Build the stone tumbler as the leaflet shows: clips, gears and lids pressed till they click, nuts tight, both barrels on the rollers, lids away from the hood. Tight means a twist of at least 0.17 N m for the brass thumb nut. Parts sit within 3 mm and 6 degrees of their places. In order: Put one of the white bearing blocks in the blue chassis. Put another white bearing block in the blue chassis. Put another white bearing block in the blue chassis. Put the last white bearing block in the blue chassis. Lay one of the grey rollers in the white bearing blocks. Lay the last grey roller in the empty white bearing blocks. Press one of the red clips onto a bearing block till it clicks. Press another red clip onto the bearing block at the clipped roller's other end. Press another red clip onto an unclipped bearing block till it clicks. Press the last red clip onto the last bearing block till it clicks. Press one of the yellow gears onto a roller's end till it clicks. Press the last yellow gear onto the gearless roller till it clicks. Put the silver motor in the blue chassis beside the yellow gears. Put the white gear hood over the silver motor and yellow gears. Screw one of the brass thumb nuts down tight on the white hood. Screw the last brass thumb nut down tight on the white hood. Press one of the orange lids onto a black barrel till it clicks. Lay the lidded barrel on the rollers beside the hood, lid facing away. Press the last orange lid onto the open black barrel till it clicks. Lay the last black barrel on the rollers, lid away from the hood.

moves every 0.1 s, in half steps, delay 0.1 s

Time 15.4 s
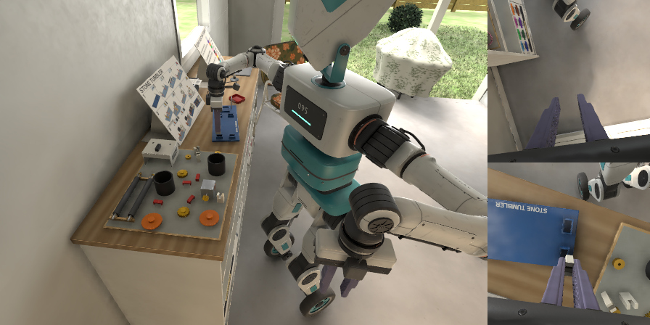C540 R473674513500600500506500400013e519612574 L549647318500600500599500484032e621601319

hold
hold
R500500500
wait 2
R500502500
R500506500
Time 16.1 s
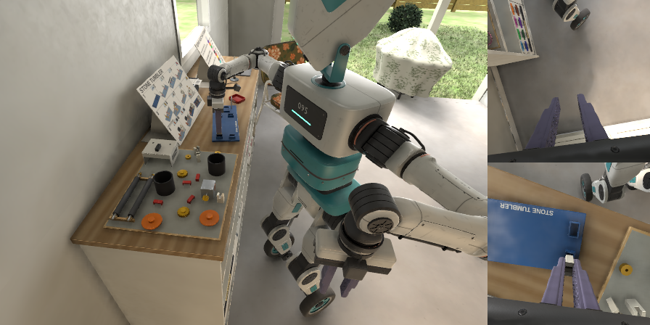C540 R474675514499600500507500400013e519612574 L549647318500600500599500484032e621601319

R500510500
R501512498499500502500
R501516498
R501520498
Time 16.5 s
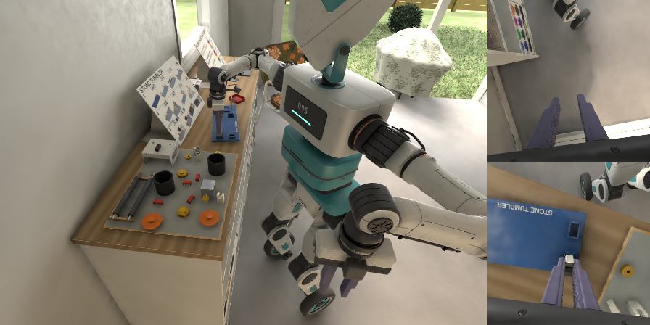C540 R474678514499600500507500400013e520612574 L549647318500600500599500484032e621601319

R500518500
R500514500
R500508500
hold
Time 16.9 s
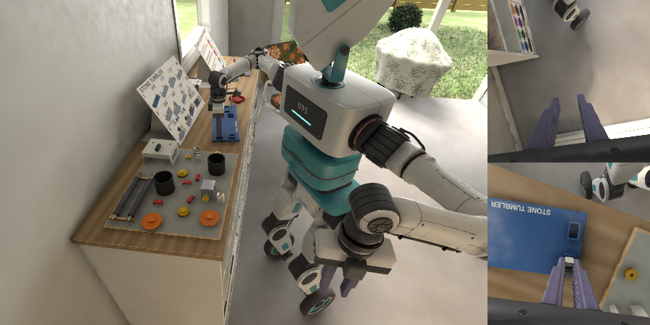C540 R474681514499600500507500400013e520612574 L549647317500600500599500484032e621601319

hold
R500502500500502500510
hold
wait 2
R500490500
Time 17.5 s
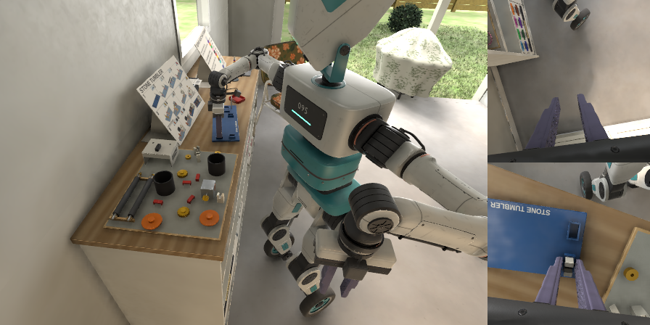C540 R474681514499600500506500400023e520612574 L549647318500600500599500484032e621601319

R500472500
R498456499
R494444495500502500500
R488448486500510500500
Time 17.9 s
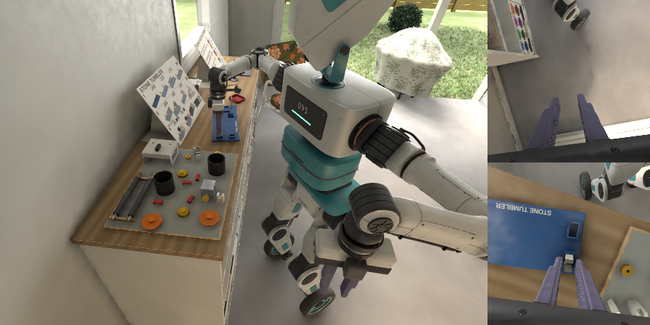C540 R473672514499600500505500400023e519611574 L549647318500600500599500484032e621601319

R480464474500520500500
R473482464501528498500
R468494457501534498500
R466500453500536500505
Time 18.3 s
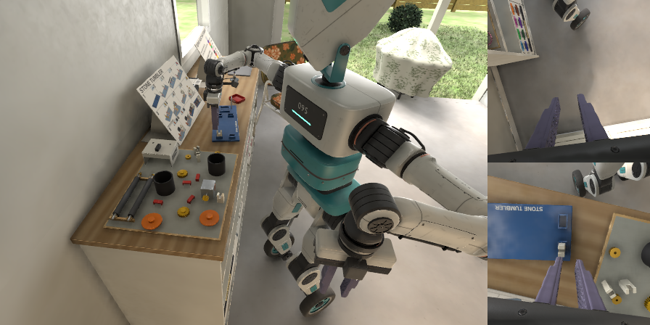C540 R469667508499600501489500401023e507606570 L549647318500600500599500484032e621601319

R464502452497538500500
R464500452497538500500
R464500452500536500500
R462500451500536500500e451468462
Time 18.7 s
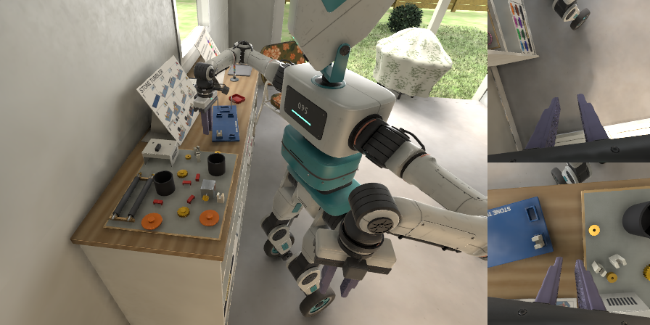C540 R461667497500600500461500408028e495601562 L549647318500600500599500484032e621601319

R462502451499536502500e455470460
R466504456499536502506
R473512464498536499500
R480516474497534500500
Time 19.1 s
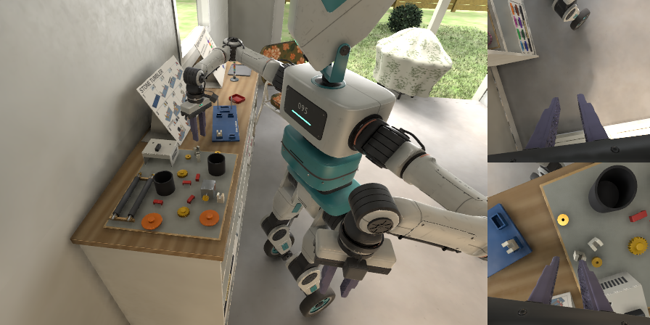C540 R453668487500600501437501422034e486596553 L549647317500600500599500484032e621601319

R490518487499528502500
R496514495500516500500
R498506499500506500500
hold
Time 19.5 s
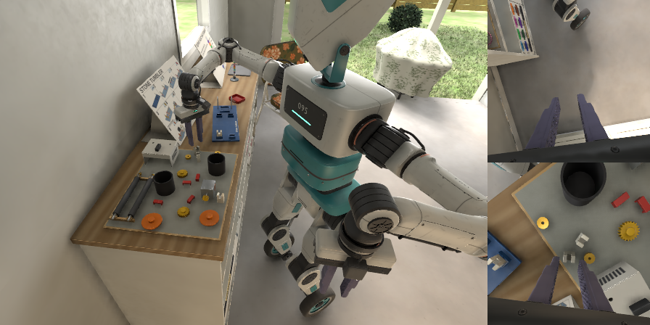C540 R451671484500600500425501434034e484596551 L549647318500600500599500484032e621601319

hold
hold
R501508498500494500500
R501518498500490500500
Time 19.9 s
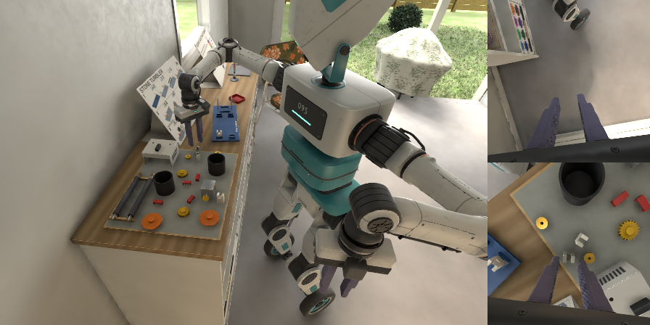C540 R451671484500600500425500434034e484596551 L549647318500600500599500484032e621601319

R503528500500488500500
R503534500500490500500
R503530500
R500524500
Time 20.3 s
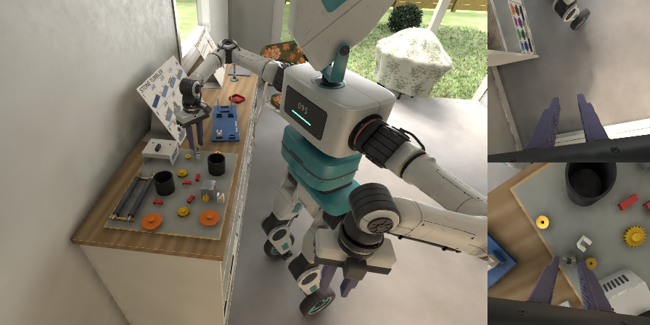C540 R452678484500600500430500428034e483598551 L549647318500600500599500484032e621601319

R500512500
R500504500
hold
R500500500500500500466
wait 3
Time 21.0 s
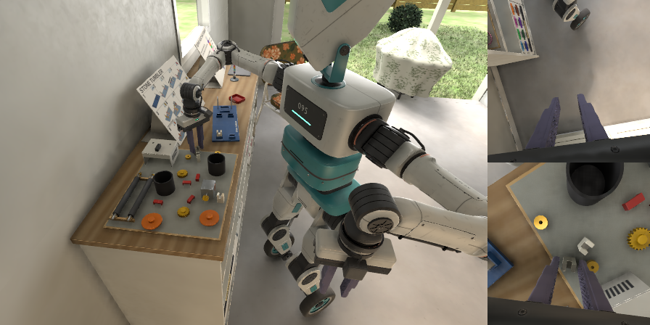C540 R452680484500600500430500428034e483598550 L549647318500600500599500484032e621601319

hold
hold
hold
hold
R501486508
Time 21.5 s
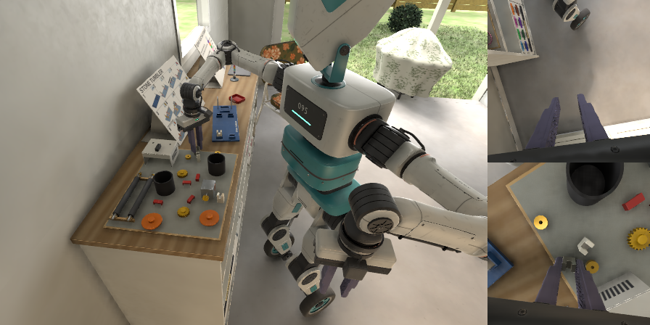C540 R452680484500600500430500428023e483598550 L549647318500600500599500484032e621601319

R504472521500504500500
R513466545500512500500
R519470570500518500500
R521478587500522500500
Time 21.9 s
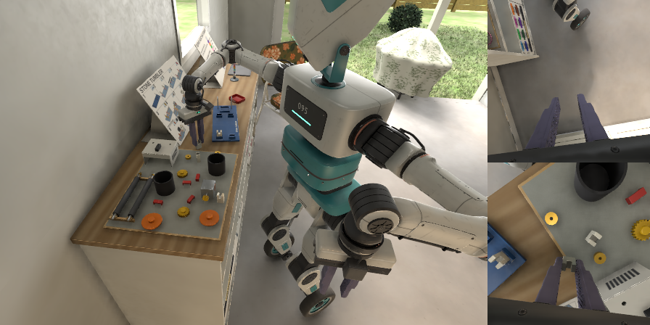C540 R454674493500600500425499434023e491600559 L549647317500600500599500484032e621601319

R524486597501524498500
R525492601501526498500
R524494602501526498500
R524494602503524500500
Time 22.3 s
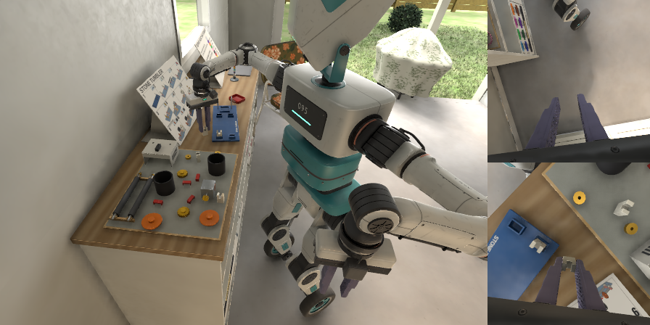C540 R459671515500600499413499450023e510608571 L549647318500600500599500484032e621601319

R524496602503524500500e583542527
R525498601503526500500e579544519
R525498601501526498500
R524498602501526498500
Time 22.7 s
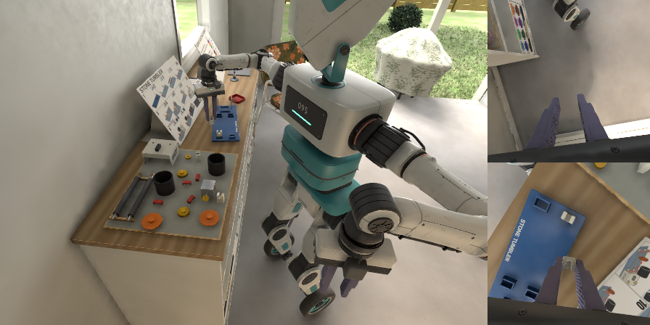C540 R465670540500600499405500470023e528616576 L549647318500600500599500484032e621601319

R523500601501526498500e568494510
R522504596503524500500e559476508
R521506584503524500500e550490504
R513512558502520501500
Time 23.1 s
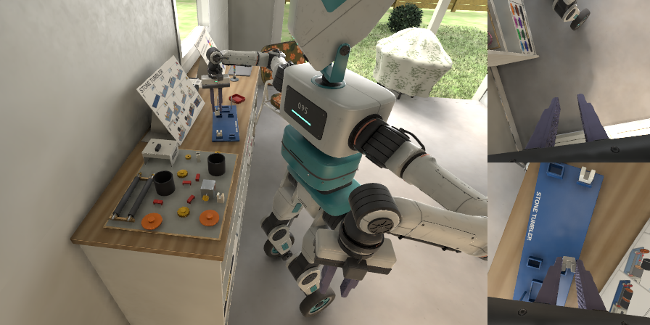C540 R470671558500600499401500486023e541615577 L549647318500600500599500484032e621601319

R507516533502516501500
R503510515
hold
hold
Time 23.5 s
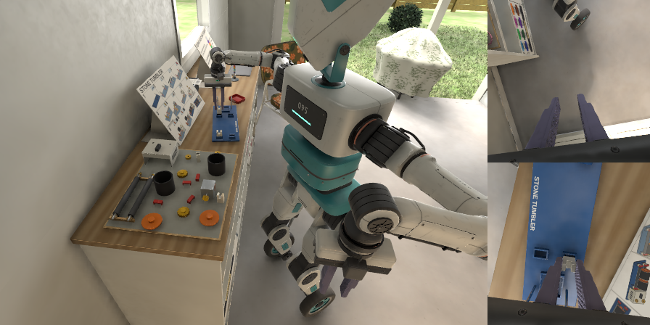C540 R471673563500600500400500493023e544615577 L549647318500600500599500484032e621601319

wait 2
R498504499
R498510499
R500516500501500498500
R501522498
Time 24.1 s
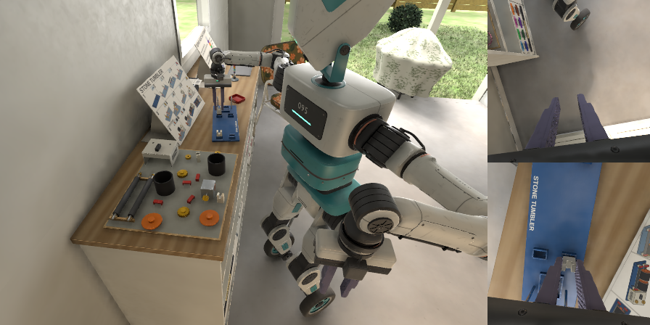C540 R470675563500600500400500493023e544615577 L549647318500600500599500484032e621601319

R501522498
R500518500
R500512500
hold
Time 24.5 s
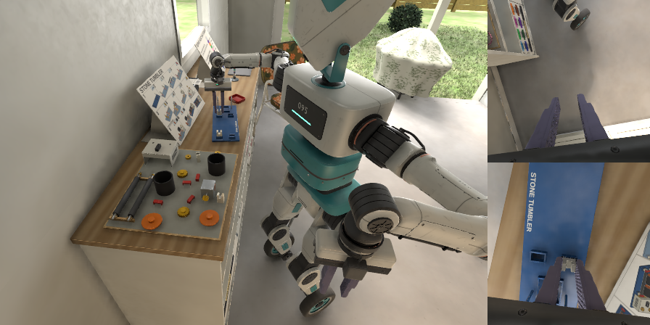C540 R470679563500600501400500493023e544615577 L549647318500600500599500484032e621601319

hold
R500504500500500500510
hold
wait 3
R500500500
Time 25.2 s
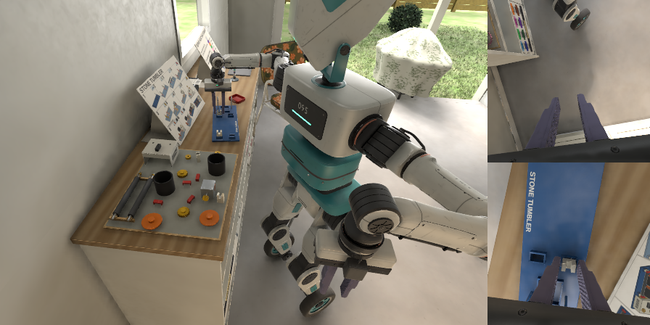C540 R470679563500600501400500493033e544615577 L549647318500600500599500484032e621601319

R500496500
R501480496e498508499
R501464488500498500500
R502450468500490500500
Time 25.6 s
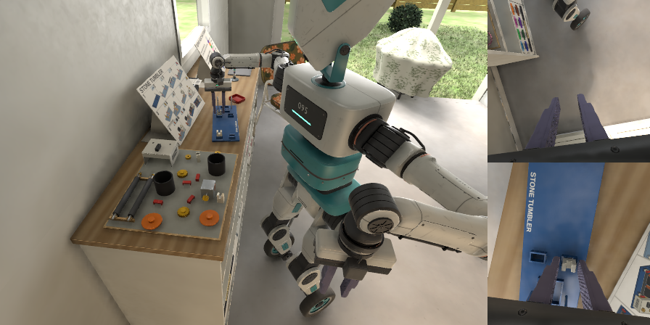C540 R471675561500600501400500492033e544616577 L549647318500600500599500484032e621601319

R503444447498484499500e482474504 L500500500
R505448425497480498500e472462504
R506456408496476495500e462464503
R506466398496474495500e446480498
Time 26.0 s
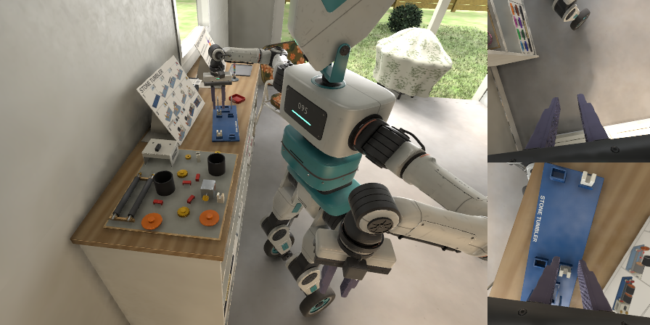C540 R471665549501600500402501480033e538609577 L549647318500600500599500484032e621601319

R507476394495474496500
R507480394495474496500
R507484394495474496500
R507488394495474496500
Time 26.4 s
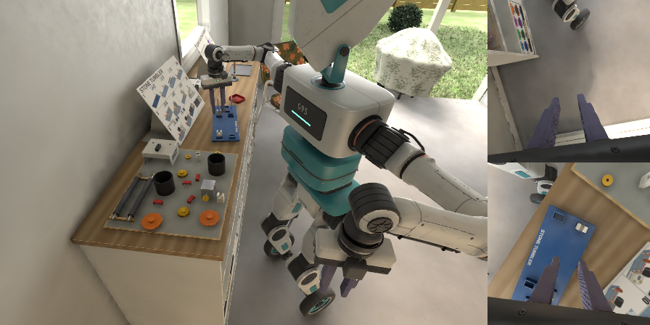C540 R473659526504600498408503461033e523607575 L549647318500600500599500484032e621602319

R507488394495474496500
R506490391494474495500
R506494391494474495500
R508496392494474498500e412482447
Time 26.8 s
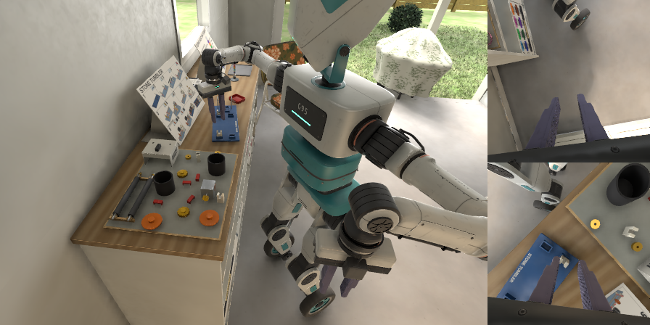C540 R475657502508600496418504443033e503604567 L549647318500600500599500484032e621602319

R507498394494474498500e414480438
R507500394495474496500e416482429
R508502392495474496500e419486419
R505502392494474498500e428486416
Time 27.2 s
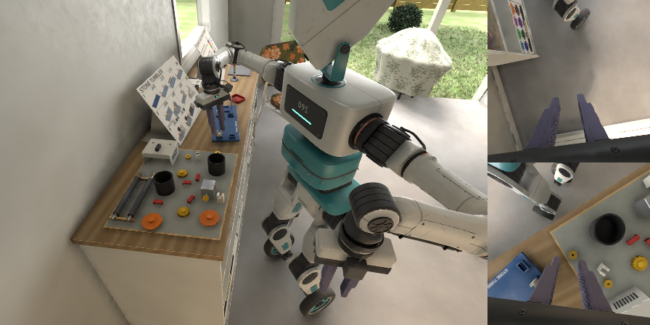C540 R476657478511599496431505428033e483600551 L549647318500600500599500484032e621602319

R507504394494474498500
R507506394495474496500
R505510392495474496500
R507514394494474498500
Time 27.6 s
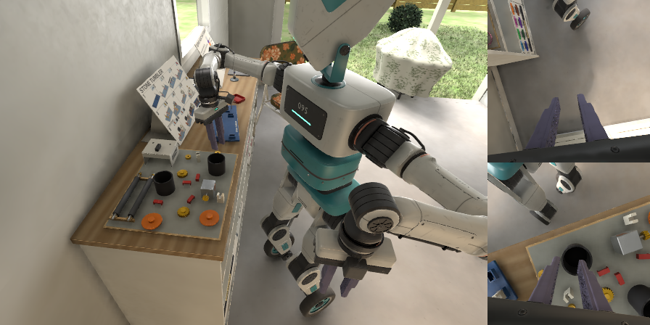C540 R478658455515599496447504415033e470599529 L549647318500600500599500484032e621601319

R507516394494476498500
R505520395494476498500e476506400
R505526400494474498500e485504402
R506536408494474498500e492518410
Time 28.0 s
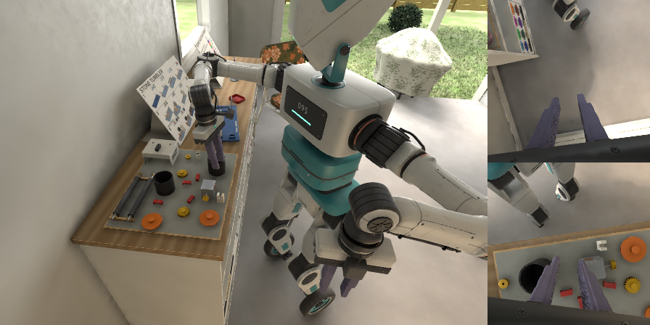C540 R480662431518598496465503407033e464600506 L549647318500600500599500484032e621601319

R504544420494476498497e497524422
R503544444496480499500e500526444
R502538468496484499500e502522468
R500522487
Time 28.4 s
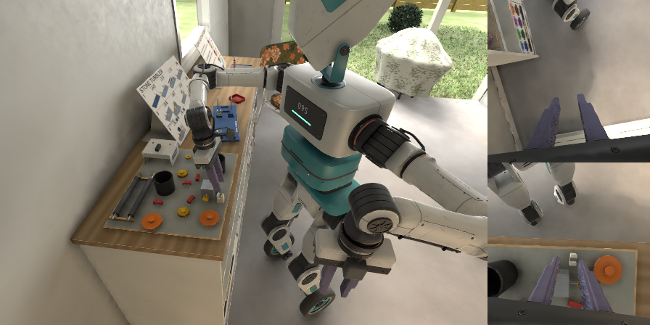C540 R481671416521598497481501402033e464605493 L549647317500600500599500484032e621601319

R497508498497498500500
R499500502
hold
hold
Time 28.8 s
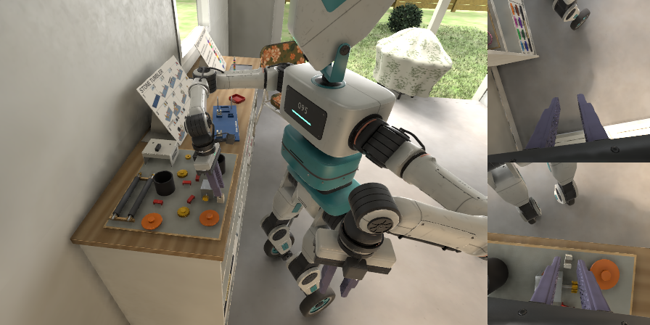C540 R481673415521598496484500401030e464606493 L549647318500600500599500484032e621601319

hold
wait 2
R500510500
R502520501
R503530500
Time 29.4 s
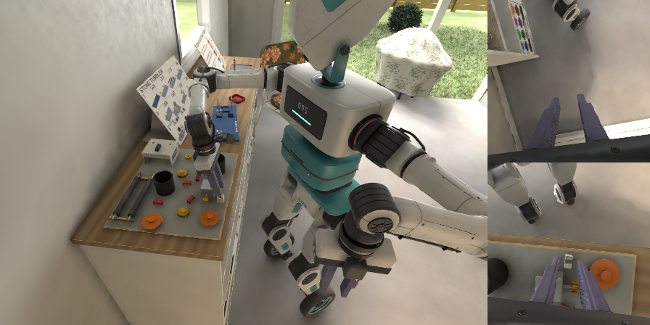C540 R481674415521598496484500401030e464607493 L549647318500600500599500484032e621601319

R503532500
R503528500
R503522500
hold
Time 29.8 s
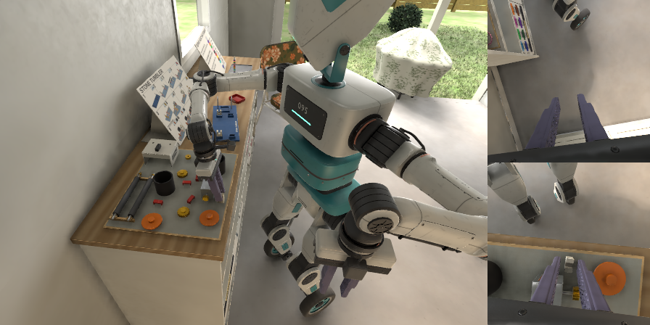C540 R482680415521598496484500401030e465610493 L549647318500600500599500484032e621601319

R500504500
hold
R500500500502500501470
hold
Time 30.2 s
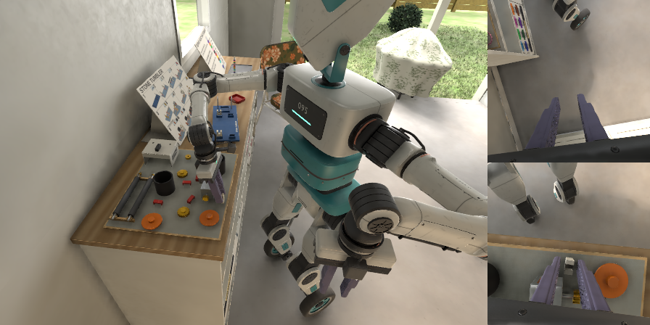C540 R482681415520598497484500401030e465610493 L549647318500600500599500484032e621601319

hold
hold
hold
hold
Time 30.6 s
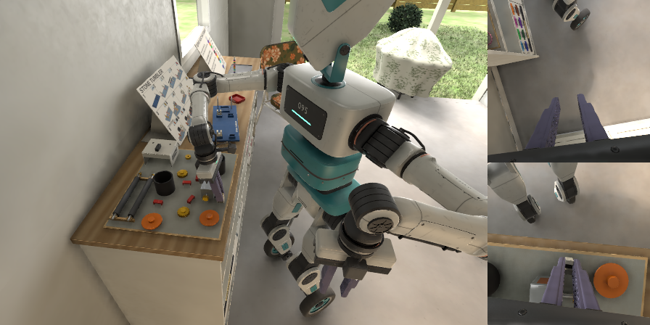C540 R482681415520598497484500401013e465610492 L549647318500600500599500484032e621601319

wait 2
R505486506
R515474517500498500500
R529470535500496500500
R540474556500496500500
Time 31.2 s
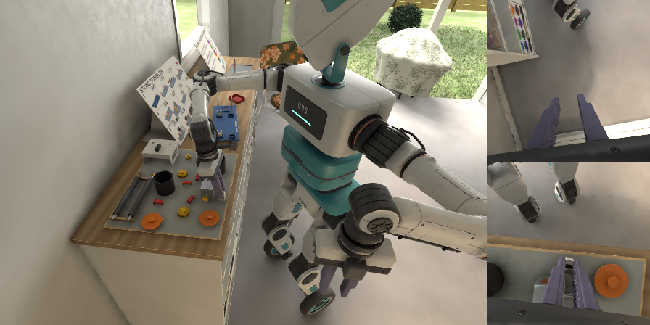C540 R484678418520598497485500401013e464608496 L549647318500600500599500484032e621601319

R541480578501494498500
R536486591501494498500
R525490598501494498500
R516492603501494498500
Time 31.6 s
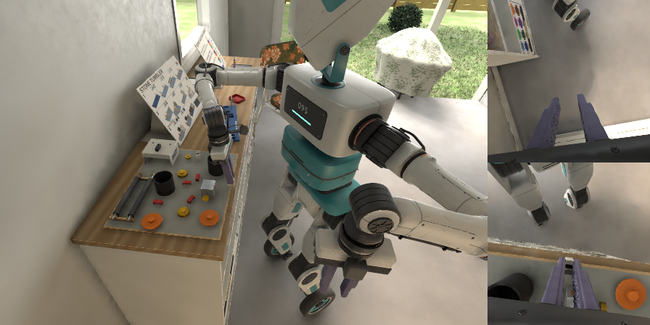C540 R492673435519598497489499401013e465606514 L549647318500600500599500484032e621601319

R509494606502492497500
R506496606502492497500
R502496605501494498500e547492602
R497496604503494500500e556490604
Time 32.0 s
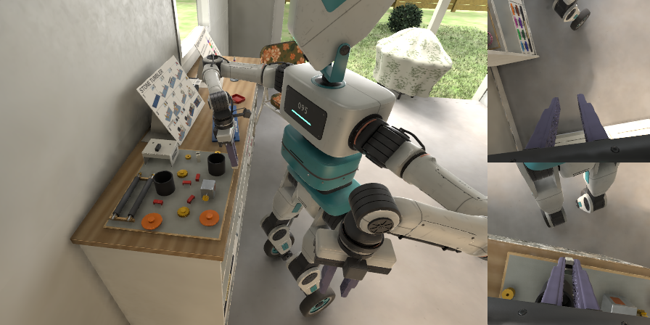C540 R494672458521598498494499400013e474605537 L549647318500600500599500484032e621601319

R495498605503494500500
R492498605501492498500
R492498605501492498500
R490498604503494500500
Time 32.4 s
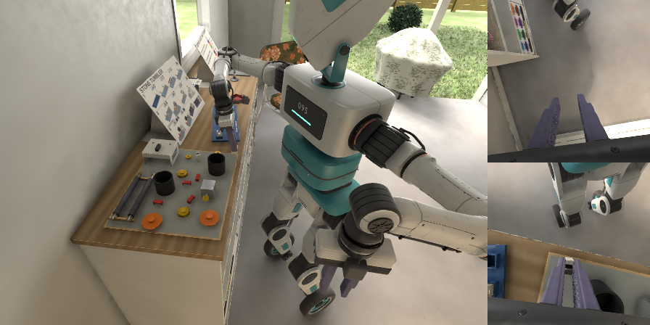C540 R493671481521598498499499400013e491605559 L549647318500600500599500484032e621601319

R489500605503494500500
R487500604503494500500
R488504597502494501500
R491508587502494501500
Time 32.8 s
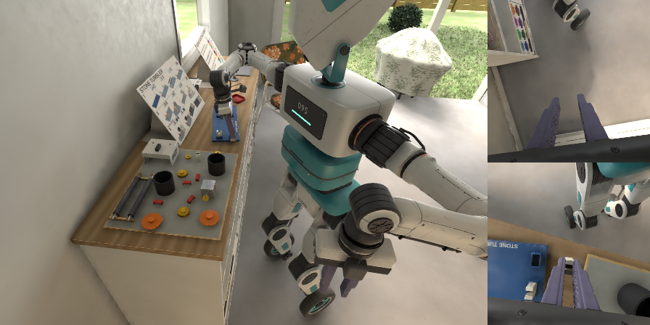C540 R490671503521598500503499400013e512604572 L549647318500600500599500484032e621601319

R493512561503494500500
R496516535503496500500e523504510
R498510516e509506505
R499502504
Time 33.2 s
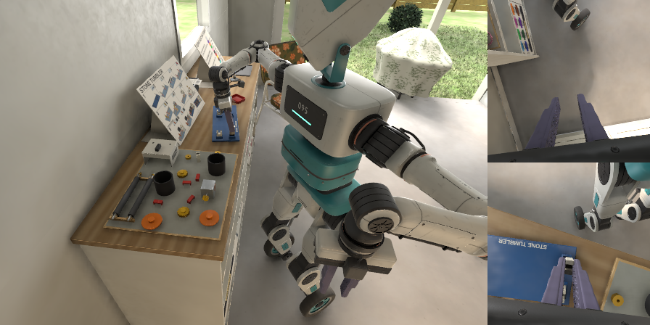C540 R489674515521598501506500400013e520605575 L549647318500600500599500484032e621602319

hold
hold
hold
R500504500
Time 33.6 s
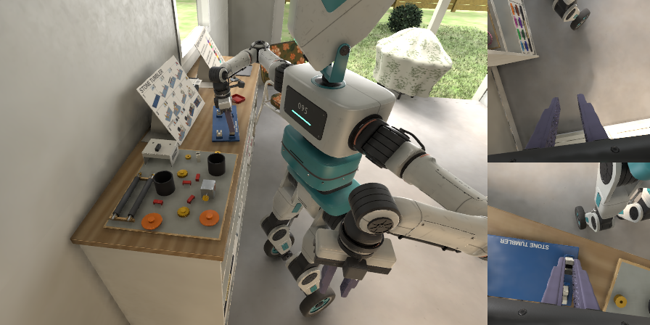C540 R489674515521598502506500400013e520605575 L549647318500600500599500484032e621601319

R500510500499500502500
R498516499
R500520500500500503500
R500522500
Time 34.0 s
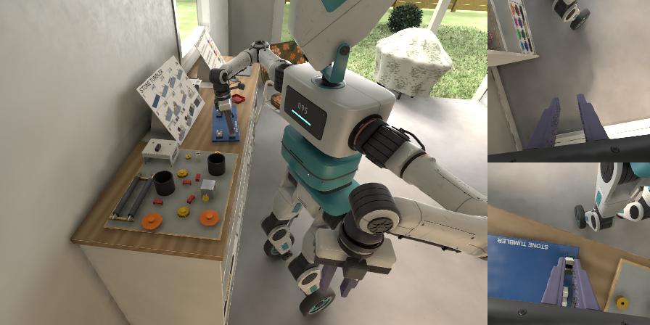C540 R489678515519598501506500400013e520604575 L549647318500600500599500484032e621601319

R500520500
hold
R500502500
hold
hold
R500502500500500500510
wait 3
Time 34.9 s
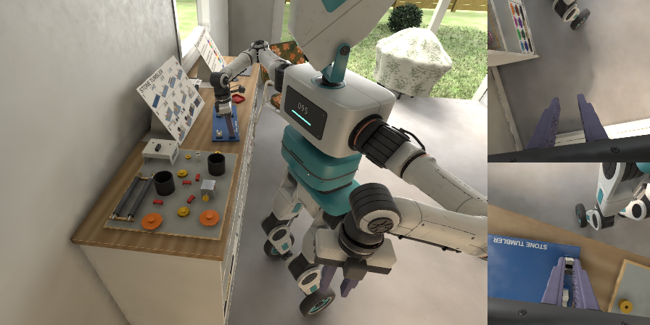C540 R489680515519598502507500400013e520604575 L549647318500600500599500484032e621601319

hold
hold
R500490500
R500474500
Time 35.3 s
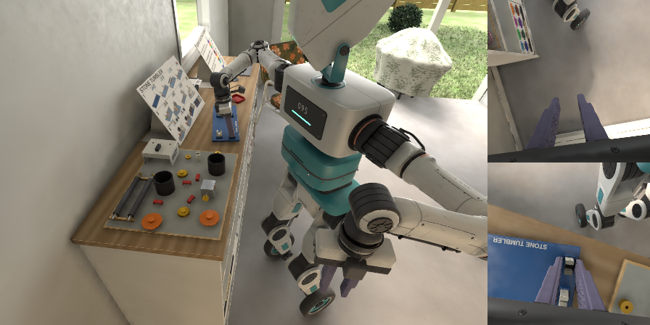C540 R489679515519598502507500400023e520604575 L549647318500600500599500484032e621601319

R500458497
R496446495500498500500
R485448483499496502500
R468464463499494504500
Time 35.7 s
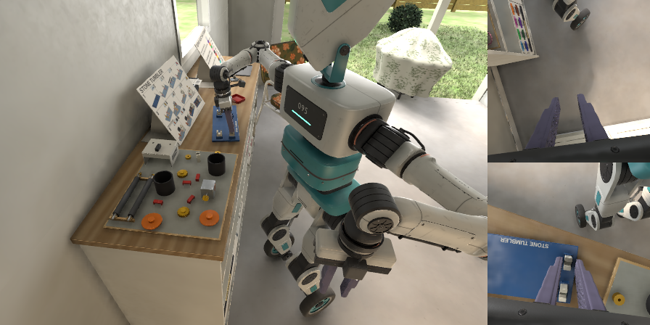C540 R488670514519598501507500400023e518604574 L549647318500600500599500484032e621601319

R455482444501492506506
R443494430499492507500
R436500423498490509500
R433502420497488510500
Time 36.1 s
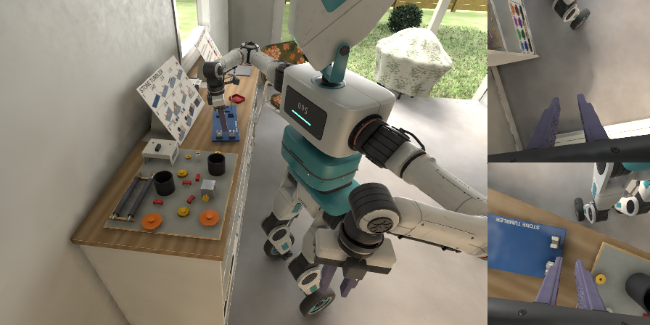C540 R478666501514599502513500401027e499605565 L549647318500600500599500484032e621601319

R433504420497488510511e423494443 Le500500500
R435506421497490510500
R436510425497490510500
R442518432497488510500
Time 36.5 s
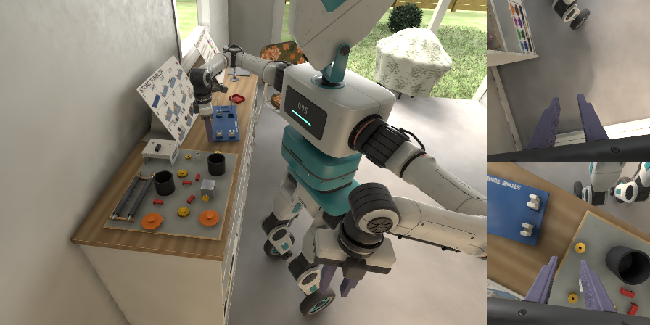C540 R463667484507600502522500402040e483604551 L549647318500600500599500484032e621601319

R453522446497490510500
R470526464498492509500
R484522482498494506500
R494512495
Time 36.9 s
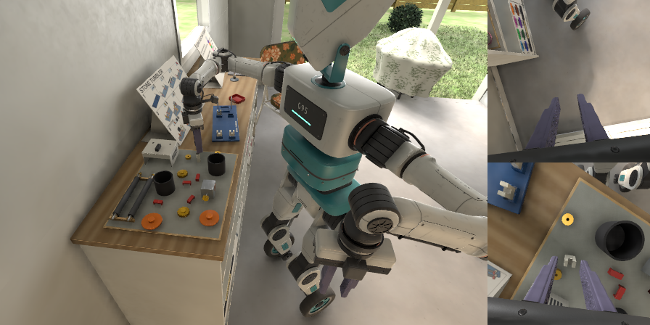C540 R455672473501600501529501404040e477606544 L549647318500600500599500484032e621601319

hold
R500500500499500502500
hold
hold
